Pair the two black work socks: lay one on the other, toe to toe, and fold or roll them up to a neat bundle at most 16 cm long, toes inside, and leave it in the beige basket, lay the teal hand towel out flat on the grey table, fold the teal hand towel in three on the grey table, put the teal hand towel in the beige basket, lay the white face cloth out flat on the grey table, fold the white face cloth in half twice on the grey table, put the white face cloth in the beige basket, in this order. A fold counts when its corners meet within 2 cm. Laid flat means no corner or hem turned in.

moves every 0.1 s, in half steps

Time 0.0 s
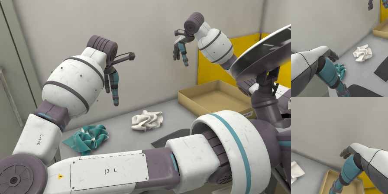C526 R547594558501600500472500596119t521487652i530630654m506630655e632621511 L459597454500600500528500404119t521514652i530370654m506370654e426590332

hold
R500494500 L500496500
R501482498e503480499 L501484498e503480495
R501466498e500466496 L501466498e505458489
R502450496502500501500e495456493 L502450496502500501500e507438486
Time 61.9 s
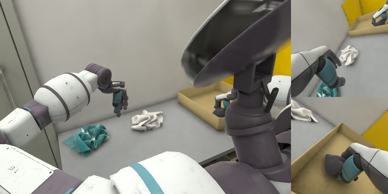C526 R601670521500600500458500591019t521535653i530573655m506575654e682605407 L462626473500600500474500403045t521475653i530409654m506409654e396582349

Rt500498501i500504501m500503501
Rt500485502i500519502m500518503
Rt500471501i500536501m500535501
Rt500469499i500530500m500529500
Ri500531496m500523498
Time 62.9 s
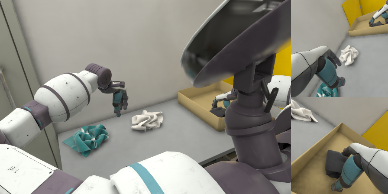C526 R601670521500600500458500591100t521500653i530616655m506624653e682605407 L462626473500600500474500403045t521475653i530409654m506409654e396582349

Rm500491502
hold
Rm500497501
hold
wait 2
R500488500
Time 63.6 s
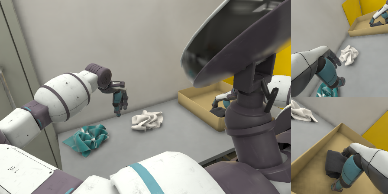C526 R601670521500600500458500591096t521500653i530616655m506616654e682605407 L462626473500600500474500403045t521475653i530409654m506409654e396582349

R500464500
R502434501
R502408501
R500392500
R497388496 L500500500
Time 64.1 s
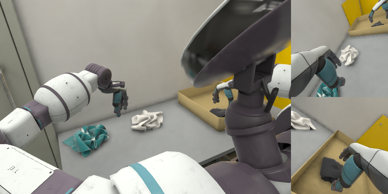C526 R601650520500600500458500591095t521500653i530616655m506616654e684600407 L462626473500600500474500403045t521475653i530409654m506409654e396582349

R486394487
R469406467e503472504
R453422446
R442438432
R443458430
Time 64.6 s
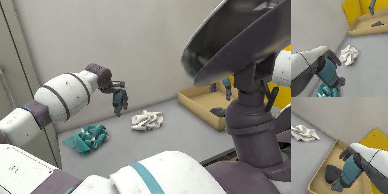C526 R591629509500600500458500591095t521500653i530616655m506616654e685594407 L462626473500600500474500403045t521475653i530409654m506409654e396582349

R452470443
R468482464
R486492484
hold
hold
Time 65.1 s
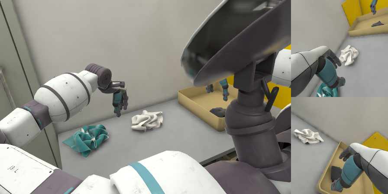C526 R586626502500600500458500591095t521500653i530616655m506616654e685594407 L462626473500600500474500403045t521475653i530409654m506409654e396582349

hold
hold
B500504500
B499510500
B499518500
B499524500
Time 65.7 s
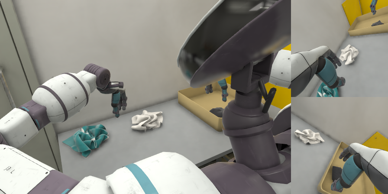C526 R584626501499600500458500591095t521500653i530616655m506616654e682594406 L459626472500600500474500403045t521475653i530409654m506409654e393582348

R495496497501500498500 B499530501
B498534501
B498536500
B498536500
R501500498 B498535500
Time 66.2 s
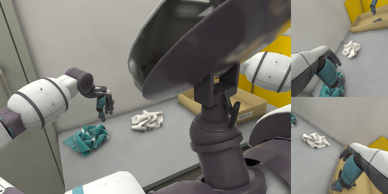C526 R568626493500600500458500591095t521500653i530616655m506616654e667594398 L443626463500600500474500403045t521475653i530409654m506409654e378582340

B498532500
B499527500
B499521500
B499514500
B500507500
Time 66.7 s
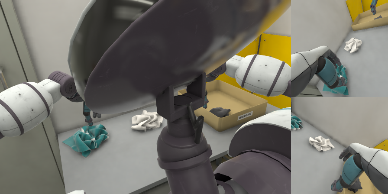C526 R556626487500600500458500591095t521500653i530616655m506616654e655594392 L432626457500600500474500403045t521475653i530409654m506409654e367582333

hold
hold
R501502503
hold
hold
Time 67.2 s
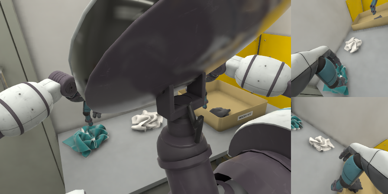C526 R556626487500600500458500591095t521500653i530616655m506616654e655594392 L432626457500600500474500403045t521475653i530409654m506409654e367582333

hold
hold
hold
R482502487t501504500i500498500m500497500 L481508511500504500500m500499500
R459506471t501507500i500494500m500494500 L461516521500508500500
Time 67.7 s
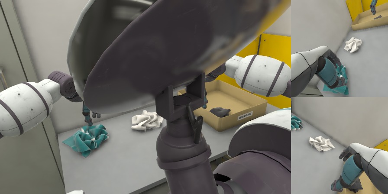C526 R555626486500600500458500591094t521500653i530615655m506615654e654594392 L431626458500600500473500404045t521475653i530409654m506409654e366582333

R432510453t500510500i500491500m500491500 L437528534500512500500
R418512444t500511500i500490500m500489500 L422534542500516500500
R410512438t500511500i500489500m500489500 L415538545500518500500
R410512438t500511500i500489500m500489500 L415536547500518500500e515520519
R410512438t500511500i500489500m500489500 L415536545500518500500e520516528
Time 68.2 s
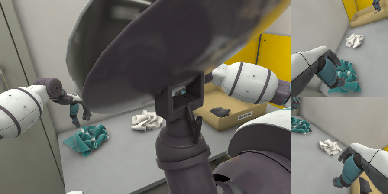C526 R535629473500600500458500591064t521516653i530600655m506600655e647601399 L412635468500600499460500408046t521475653i530409654m506408654e369588336

R410512438t500509500i500489500m500489500e448532539 L415536545502518501500e524518532
R408512437t500508500i500495500m500495500e440532540 L415538545502518501500e530520539
R408512437t500502500i500496500m500496500 L416536548502516501500
R410512438t500502500i500498500 L416536548500516500500
R414512440i500497500 L420536545501516503500
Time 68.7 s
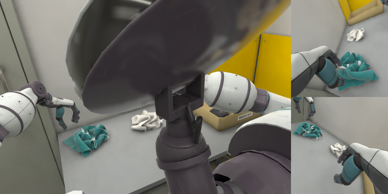C526 R512632457500600500458500591044t521525653i530590655m506590655e632610408 L390644480501600500446500416046t521475653i530409654m506408654e378592348

R427510449t500507499i500494499m500497499 L431530540501514503500
R445508462t500501500i501500500m499500500 L447522530501512503500
R471504477i500501500m500501500 L472512515
R489500490
hold
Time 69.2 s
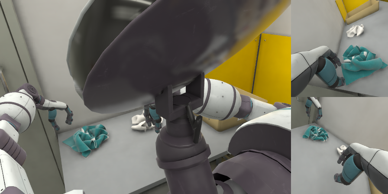C526 R500634449500600500458500591041t521527653i530588655m506589654e620616413 L379649486501600500439500420046t521475653i530409654m506408654e391592361

Ri500501500
hold
L499514502
L498536499
L496562498
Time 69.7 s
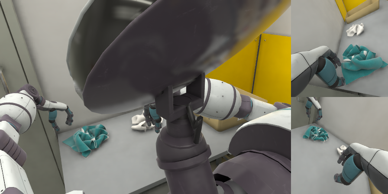C526 R500633449500600500458500591042t521527653i530589655m506590654e620616413 L379652486500600500440500420046t521475653i530409654m506408654e391593361

L495580497
L496582500
L497576501
L500558500
L501544498
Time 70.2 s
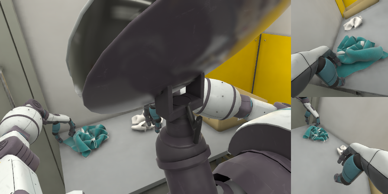C526 R500633449500600500458500591042t521527653i530589655m506590654e620616413 L379669486500600500440500420046t521475653i530409654m506408654e397601364

L500522500
L500510500
hold
Li500499500
hold
Lt500499500i500501500m500502500
L501504503t500496500i500504500m500505500
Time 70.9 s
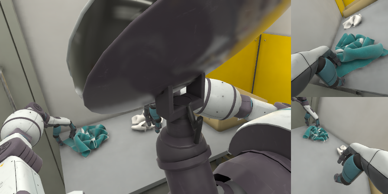C526 R500633449500600500458500591042t521527653i530589655m506590654e620616413 L378673486500600500440500420046t521475653i530409654m506408654e398602364

L502504505
L504504506t500496500i500504500m500505500
L505504504t500496500i500504500m500505500
L505504504i500504500
L504504506t500497500i500504500m500504500
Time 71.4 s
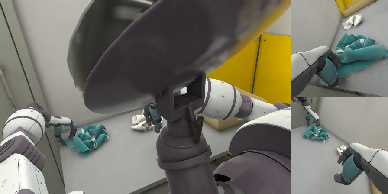C526 R500633449500600500458500591042t521527653i530589655m506590654e620616413 L379673487500600500440500420033t522469653i530415654m506416654e401602366

L504504506t500496500i500504500m500504500
L504504506i500504500m500504500
L503504504t500496500i500503501m500504501
L505504504t500496500i500503501m500504501
L505504504t499496500i500504500m500504500
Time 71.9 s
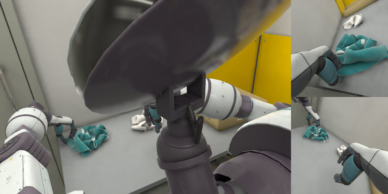C526 R500633449500600500458500591042t521527653i530589655m506590654e620616413 L380673488500600500440500420022t522465653i530421655m506423654e404600368

L504504506t499496500i500505500m500505500
L504504506t500496500i500505500m500505500
L505504504t500495500m500504500
L505506503t500495500i500505500m500505500
L504506502t500495500i500505500m500504500
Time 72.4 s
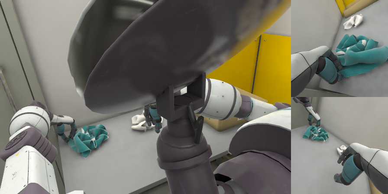C526 R500633449500600500458500591042t521527653i530589655m506590654e620616413 L381673489500600500440500420009t521459653i529429654m506430654e407599371

L505506503t500494500m500504500
L505506503t500494500i500505500m500504500e530490521
Lt500494499i500505500m500504500e531490519
Lt500497499i500506500m500505500
Li500506499m500505500
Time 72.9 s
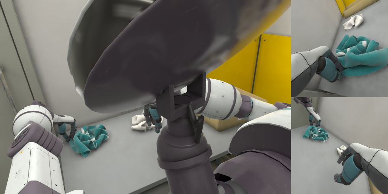C526 R500633449500600500458500591042t521527653i530589655m506590654e620615413 L382673490500600500440500420002t521457654i530434655m506435654e412597374

L500504500t501488497i500506498m500502499
L497492501t502474492i499513494m501505497e487502496
L496478503t504462485i499520490m501509494e470498483
L497466501t505461484i499524489m501511494e455496478
L500462500
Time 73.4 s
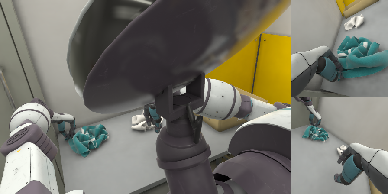C526 R500633449500600500458500591042t521527653i530589655m506590654e620616413 L382669490499600500440499420000t521455654i529434655m506436654e407597371

L501474498
L500490500m501511494
hold
hold
hold
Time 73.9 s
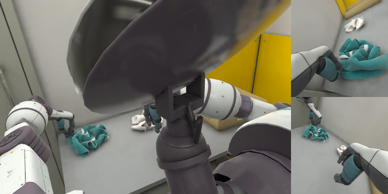C526 R500634449500600500458500591042t521527653i530589655m506590654e620616413 L382666490500600500440500420000t521454654i529434656m505437654e404596370

hold
R496502498 L501484494500494500500
R493504496 L504468487500490500500
R489506495 L502456479500486500500
R486506493e491500505 L506440470501480498500
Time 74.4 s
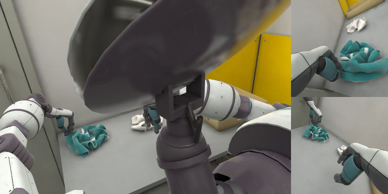C526 R499634448500600500458500591042t521527653i530589655m506590654e619616414 L383661488499600499444499417000t521454654i529434656m505437654e392597361

R484510492 L510422462501474498500i499525488
R480510490 L515406456501470498500
R478514487 L517398451501468498500
R478514487 L523396449501466498500e434444425
R478514487 L530396448501466498500e446440438
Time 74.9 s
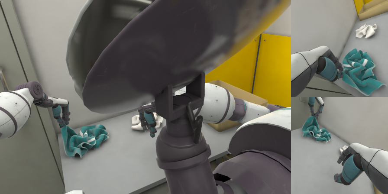C526 R494637446500600500458500591042t521527653i530589655m506590654e615618415 L386641479499600500465500406000t521454654i530435655m505437654e372588341

R478514487 L541400449498470499500e459440447
R478516487 L550404449498474499500e469448454
R479516488 L558410450498476499500e478450467
R480516486 L567414450499480497500e485452472
R483518485 L573422451498482499500e490454480
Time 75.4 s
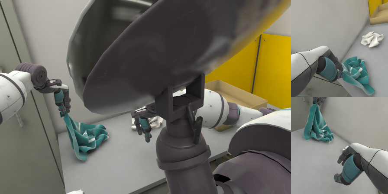C526 R488641443500600500458500591042t521527653i530589655m506590654e610622416 L399615464500600500491500400000t520454654i530435655m505437654e364574329

R483514485 L577420453498484499500e496454489
R483518485 L579426452498484499500e500458496
R482516487 L578422454498484499500e502452496
R484516488 L570432456498486499500
R489512490 L555444465498488499500
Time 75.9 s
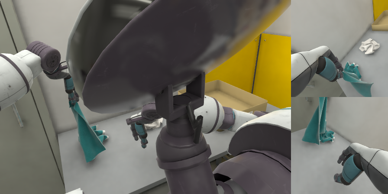C526 R484645439500600500458500591042t521527653i530589655m506590654e606625416 L418596452500600500505500400000t520454654i530435655m505437654e363563327

R492504494 L535462479498492499500
L515484492
R498502499
hold
hold
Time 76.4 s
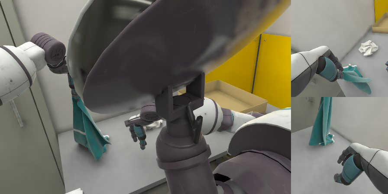C526 R483646438500600500458500591042t521527653i530589655m506590654e605626416 L423591449500600500509500400000t520454654i530435655m505437654e364560327

hold
hold
hold
hold
hold
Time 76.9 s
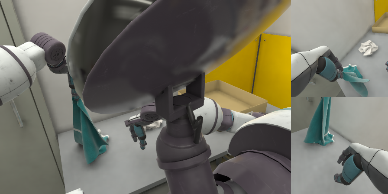C526 R483646438500600500458500591042t521527653i530589655m506590654e605626416 L423591449500600500508500400000t520454654i530435655m505437654e364560328

hold
hold
hold
hold
hold
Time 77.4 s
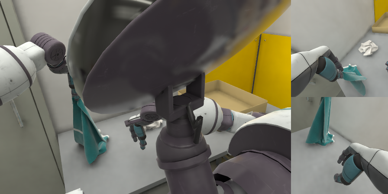C526 R483646438500600500458500591042t521527653i530589655m506590654e605626416 L423591449500600500508500400000t520454654i530435655m505437654e364561328

hold
hold
hold
hold
hold
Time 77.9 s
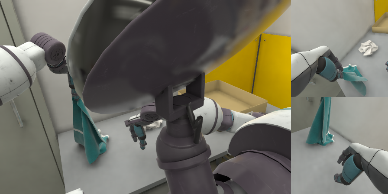C526 R483646438500600500458500591042t521527653i530589655m506590654e605626416 L423591449500600500508500400000t520454654i530435655m505437654e364561328

hold
hold
hold
hold
hold
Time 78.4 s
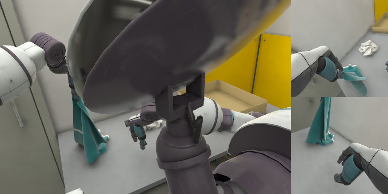C526 R483646438500600500458500591042t521527653i530589655m506590654e605626416 L423591449500600500508500400000t520454654i530435655m505437654e364561328

hold
hold
hold
hold
hold
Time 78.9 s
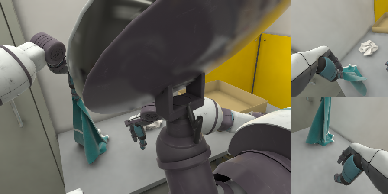C526 R483646438500600500458500591042t521527653i530589655m506590654e605626416 L423591449500600500508500400000t520454654i530435655m505437654e364561328

hold
hold
hold
hold
hold
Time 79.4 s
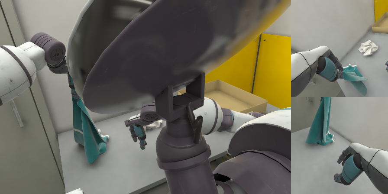C526 R483646438500600500458500591042t521527653i530589655m506590654e605626416 L423591449500600500508500400000t520454654i530435655m505437654e364561328

hold
hold
hold
R494500504497506505500
R487498505494514513500
R480496508492520521500
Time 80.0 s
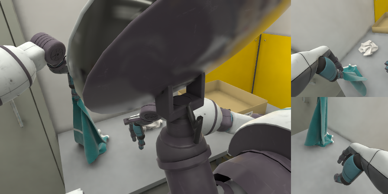C526 R481646439495600497464500593042t521527653i530589655m506590654e604627416 L423591449500600500508500400000t520454654i530435655m505437654e364561328

R476494508492526525500
R474496507491528527500e491524491
R472496506493528528500
R474496507496528527500
R474496507498528528500
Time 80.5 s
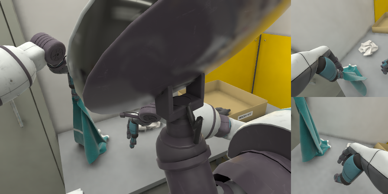C526 R473644441470595496487500599042t521527653i530589655m506590654e602634413 L423591449500600500508500400000t520454654i530435655m505437654e364561328

R474494507498528528500
R473496505499528529500
R473498505501530530500
R471498504502530528500
R471498504502528528500
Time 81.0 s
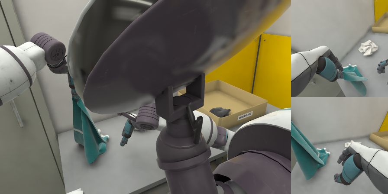C526 R465643443448585506512501599042t521527653i530589655m506590654e597644408 L423591449500600500508500400000t520454654i530435655m505437654e364561328

R471498506505528527500e473538478 L500500500
R471500504506528528500e471540477
R471498504509528527500e466542474
R470500501509528527500e460546472
R470498503511530528500e456544472
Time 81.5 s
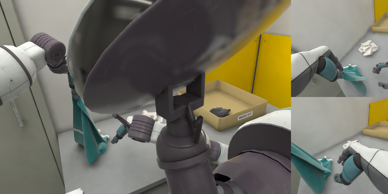C526 R458642445434571523533500594042t521527653i530589655m506590654e589654402 L423591449500600500508500400000t520454654i530435655m505437654e364560328

R470500503512530526500
R470500503513528524500
R472500502512524521500
R479500501510520516500
R489500499506512510500
